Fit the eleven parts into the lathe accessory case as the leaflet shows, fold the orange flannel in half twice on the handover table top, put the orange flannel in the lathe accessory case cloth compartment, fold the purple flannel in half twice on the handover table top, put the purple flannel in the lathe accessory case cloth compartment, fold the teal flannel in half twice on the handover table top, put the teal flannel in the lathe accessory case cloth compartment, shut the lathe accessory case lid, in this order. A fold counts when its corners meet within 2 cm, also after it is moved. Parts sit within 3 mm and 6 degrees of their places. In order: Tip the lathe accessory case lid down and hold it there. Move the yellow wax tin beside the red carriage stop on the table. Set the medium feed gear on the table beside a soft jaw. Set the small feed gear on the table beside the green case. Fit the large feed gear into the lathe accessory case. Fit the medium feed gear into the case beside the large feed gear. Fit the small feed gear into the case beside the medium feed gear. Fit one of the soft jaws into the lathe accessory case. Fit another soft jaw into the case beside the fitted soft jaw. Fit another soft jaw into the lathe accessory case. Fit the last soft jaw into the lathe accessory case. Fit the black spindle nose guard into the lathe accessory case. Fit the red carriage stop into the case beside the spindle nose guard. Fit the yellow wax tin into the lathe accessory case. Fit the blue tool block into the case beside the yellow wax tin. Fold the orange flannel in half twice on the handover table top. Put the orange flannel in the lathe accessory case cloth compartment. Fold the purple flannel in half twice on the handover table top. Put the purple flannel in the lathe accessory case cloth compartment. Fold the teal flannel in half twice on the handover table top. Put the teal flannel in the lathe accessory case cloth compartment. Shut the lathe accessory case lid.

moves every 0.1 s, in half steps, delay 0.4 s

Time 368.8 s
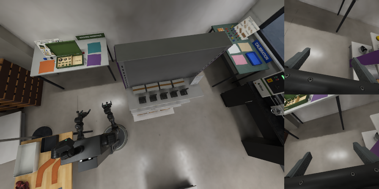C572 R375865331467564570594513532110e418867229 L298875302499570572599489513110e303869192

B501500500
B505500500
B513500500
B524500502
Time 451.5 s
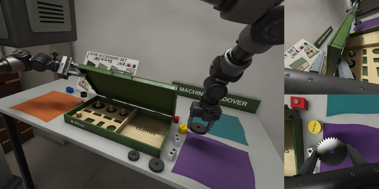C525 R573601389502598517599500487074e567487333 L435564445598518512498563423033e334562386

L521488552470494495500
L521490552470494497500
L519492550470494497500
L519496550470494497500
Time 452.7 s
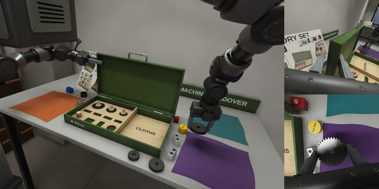C525 R573601389502598517599500487074e567487333 L448557475598517513512505401032e352554413

L506506518486498499500
L504504511
hold
L499500506500498500500
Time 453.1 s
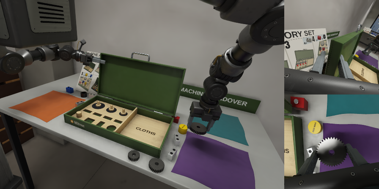C525 R573601389502598517599500487074e567487333 L451558482598517513515490402032e356551419

hold
R493496503 L499500504500498500508
R460492511500496500500
R427486524500492500500 L497500503502500500517
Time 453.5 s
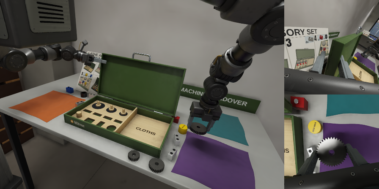C525 R573601388502598517599500487074e567487333 L452559484598517512515483403033e357549421

R404482531500490500500 L496500499
R402482532500490500500 L491498496504500501500
R402488532500490500500 L475494492
R407492538500490500500 L455492491
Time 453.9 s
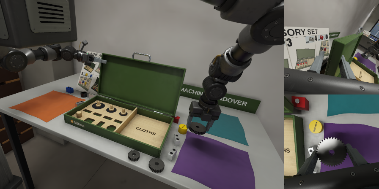C525 R571600389502598517599500488074e567487333 L452559485598517513516483403041e357550421

R410498542500490500500 L442490492
R408500548500490500500 L440490494e466508488
R408504548500492500500e484546560 L442494492
R410504549502492500500e479546565 L447498490498500501500
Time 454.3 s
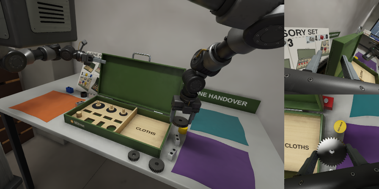C525 R551598396501599517600500495074e566491337 L450558484598518513516485402050e356550420

R410504549500492502500e476548568 L452508487493496511500
R413504547500490502500e469548571 L456518487491490522497
R410502549500490500500e464546576 L460526486487488530500e462504489
R411504547500492500500e459544577 L463534483484488533500e453496499
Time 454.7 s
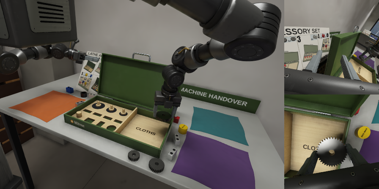C525 R533598405500598517600499501074e564500347 L438557483598518513516485402050e349552417

R411504547500492500500e455542578 L463534481484488533500e458494504
R418504544500492500500e452536573 L463534481484486533500e461490509
R446500530e468522548 L463534481484486533500e459484517
L463534483484488533500e457478525
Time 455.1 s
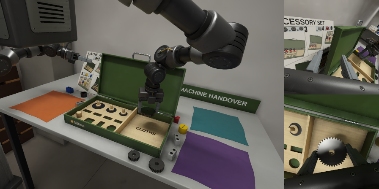C525 R515600415499598517600500508074e557510362 L429560480593532517524481405047e341554414

L464534479484488533500e462474532
L464532479486488534497e467470537
L462532479486488534500e471466543
L459532480484488533500e478462548
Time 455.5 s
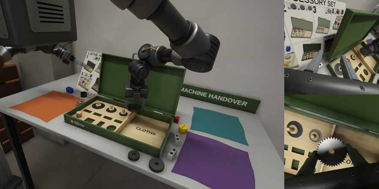C525 R499601423498599517599500513074e549517375 L422567476581554521538477410047e333552416

L459532480482486533500e486460550
L459532480484486533500e494456552
L462532479484488533500e497448557
L462530477484488533500e496434567
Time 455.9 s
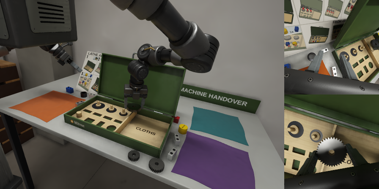C525 R499601423498598517599500513074e549517375 L414574472564574520551479416044e326546423

L460530478484486533497e501422574
L460530478484486533500e510418572
L458530478482486533500e521420567
L458528476482488533500e533426559
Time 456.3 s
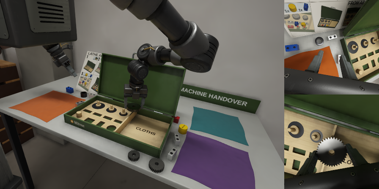C525 R499601423498598517599500513074e549517375 L406581468544588516563483424044e323537433

L458528476483488535500e543434551
L460524478484488531500e548442542
L473516485491492520500e531466524
L487506493496496509500
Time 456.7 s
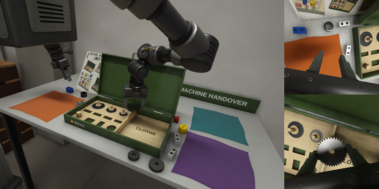C525 R499601423498598517599500513074e549517375 L399586464524596511572490431041e325521447

hold
hold
hold
hold
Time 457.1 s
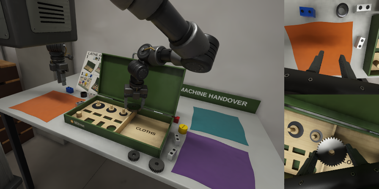C525 R500601423498598517599500513074e549518375 L391592460501600501579500439041e332510455

R465500516500494500500
R430502535500490500500
R409502544500488500500e439524576
R409502546500486500500e439506582
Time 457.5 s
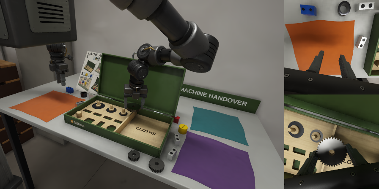C525 R499601423498598517599500513074e549517375 L390592460500600500580500439041e333510456

R411500545500486498500e438502580
R414500541502488500500e434504573
R414502541502488500500e433496575
R416502542500488500500e430492570
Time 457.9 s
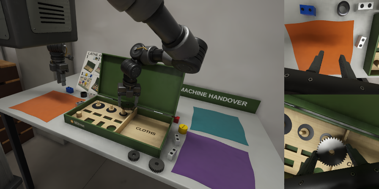C525 R488602428497599517598500518074e541521385 L391592459500600500579500439041e333510456

R416500544500488500500e427498559
R417502538500488500500e427504547
R433504531500490500500e438506535
R452506521e455504524
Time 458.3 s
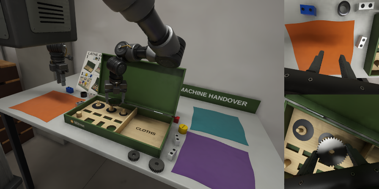C525 R471603437495598517596500527074e528521400 L391592460500600500579500439041e333510456

R468508515
R473508510
R477508509
R478508507
